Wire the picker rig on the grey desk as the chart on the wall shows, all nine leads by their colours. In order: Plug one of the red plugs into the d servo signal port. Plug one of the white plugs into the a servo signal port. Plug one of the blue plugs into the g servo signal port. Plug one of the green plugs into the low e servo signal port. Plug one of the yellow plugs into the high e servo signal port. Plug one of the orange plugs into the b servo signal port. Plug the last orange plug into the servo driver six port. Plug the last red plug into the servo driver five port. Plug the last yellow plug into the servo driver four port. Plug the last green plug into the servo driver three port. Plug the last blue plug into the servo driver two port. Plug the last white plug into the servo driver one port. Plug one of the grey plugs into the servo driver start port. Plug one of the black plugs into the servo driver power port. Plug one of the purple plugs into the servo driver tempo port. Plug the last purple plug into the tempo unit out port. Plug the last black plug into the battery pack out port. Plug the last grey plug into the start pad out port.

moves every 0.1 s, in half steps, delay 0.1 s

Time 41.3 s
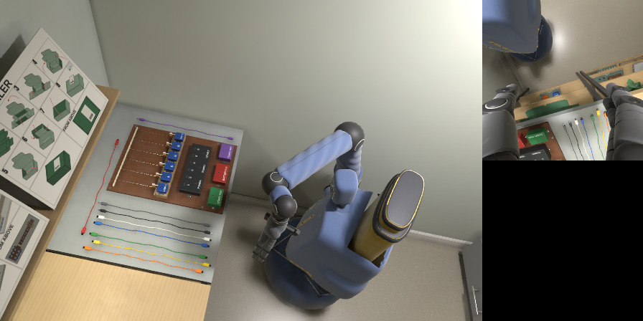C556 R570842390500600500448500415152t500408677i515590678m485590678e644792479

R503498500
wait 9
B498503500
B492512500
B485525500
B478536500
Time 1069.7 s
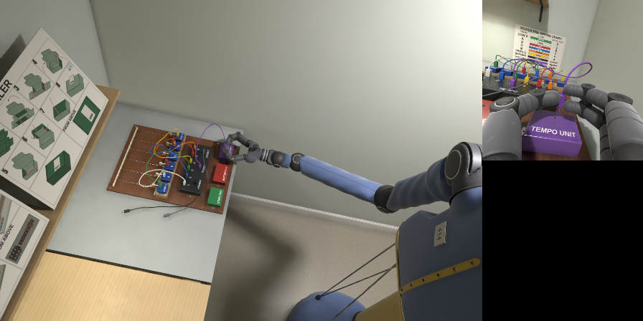C556 R525867514402494520521482596004t500485659i515511660m485512660e697837435

hold
hold
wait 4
R503500497499500501500
R503506494497500503500
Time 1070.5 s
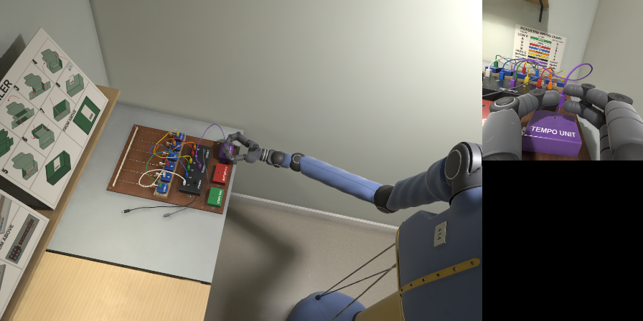C556 R525868514402493520521483596004t500485659i515511660m485512660e697837435

R504508493497500503500
R503508494
R501504496499500501500
hold
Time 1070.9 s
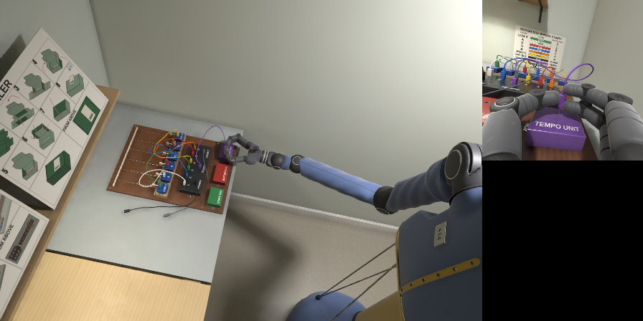C556 R525870513402492520521484596004t500485659i515511660m485512660e696838434

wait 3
R500498500
R499500499
R496500499
R496498499
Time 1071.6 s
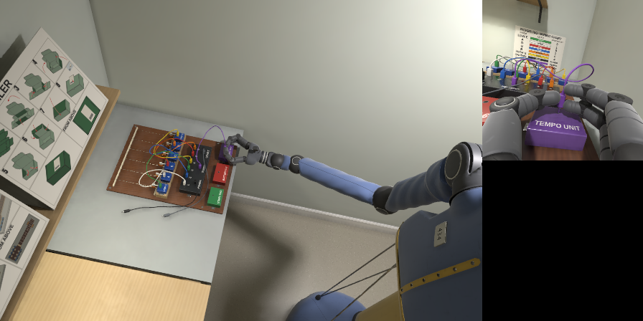C556 R525871514402492520521485597004t500485659i515511660m485512660e695838434

R497498500
R499498499
R496498499
R496498499
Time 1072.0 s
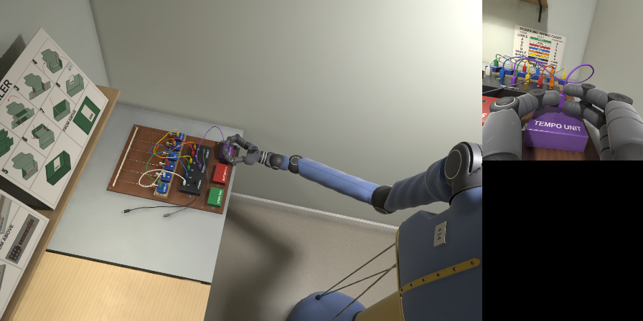C556 R524871514402492520521485597004t500485659i515511660m485512660e694838434

R496500499
R496502499
R503496497
Rt500504498
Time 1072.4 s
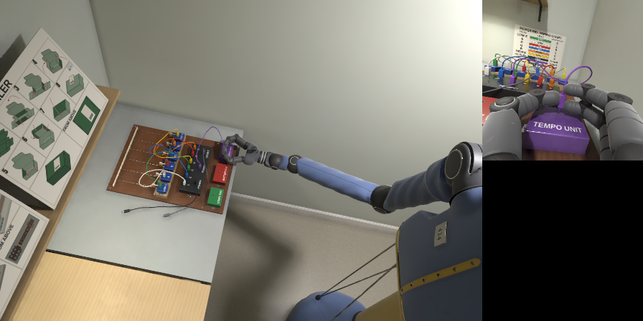C556 R523871514402492520521485597004t500485658i515511661m485512660e693838435

hold
Rm500495498
hold
hold
R503498497500498500500t500505497i500496497
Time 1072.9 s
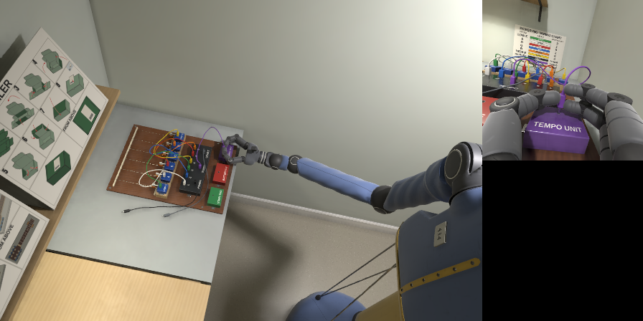C556 R524871514402492520521485597004t500485659i515511660m485512661e694838434

R503500497t500507497i500495497m500494497
R501502499501496499500t500507496
R501502499501496499500i500494497m500493496
R501502499500496500500t500507496
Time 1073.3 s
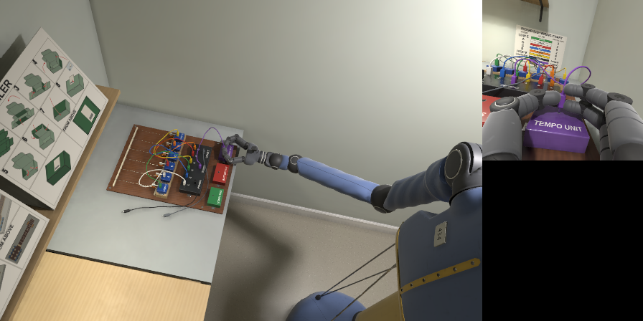C556 R524872514402493518519484597004t500485659i515511660m485512660e694837437

R503502497
hold
hold
hold
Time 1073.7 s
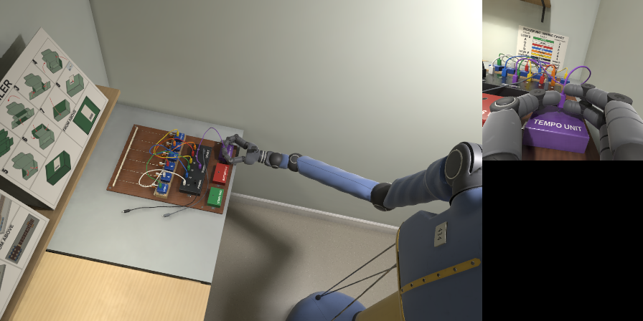C556 R524872514402492517518485597003t500485659i515511660m485512660e693837437

R503502497t500511494i500491495m500490495
R503504497t500512493m500489495
R503506497i500490495
R503506497
R501506499m500489494
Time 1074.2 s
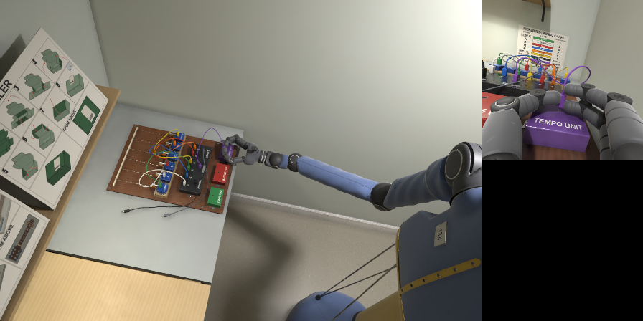C556 R524873514402492517518485597003t500486659i515511660m485512660e693837437

hold
hold
R504506498500500503500
R504508498500500506500
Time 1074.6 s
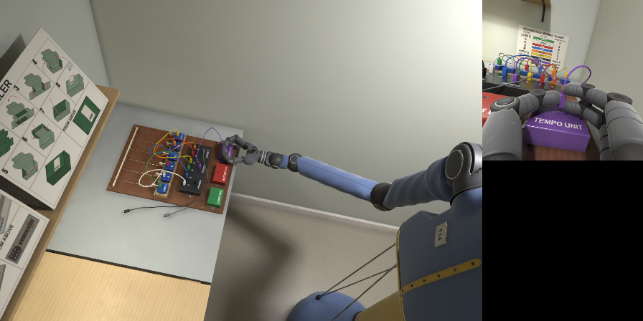C556 R524873514402492517518485597003t500486659i515511660m485512660e693837437

hold
R503510497
hold
hold
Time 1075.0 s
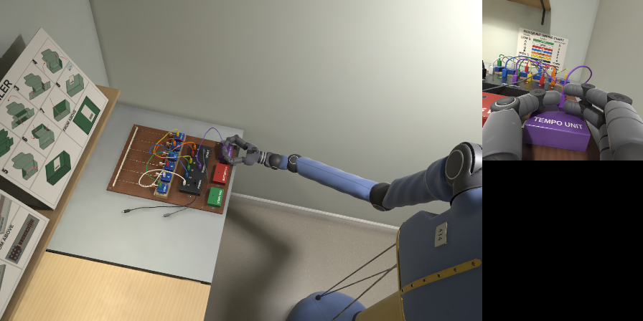C556 R524873514402490517518485597003t500486659i515511660m485511660e692837437

R503512497
hold
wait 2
R504510498
R506510497
